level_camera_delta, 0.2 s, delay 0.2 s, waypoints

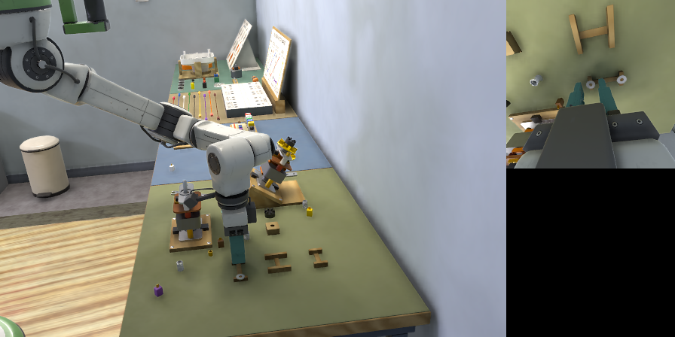R -69 578 864, 0 100 1, 11 0 -99, 30. Base. Camera 608, -2 40 92, 100 6 0

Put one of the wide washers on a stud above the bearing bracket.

R500510500500500500470 B500500500
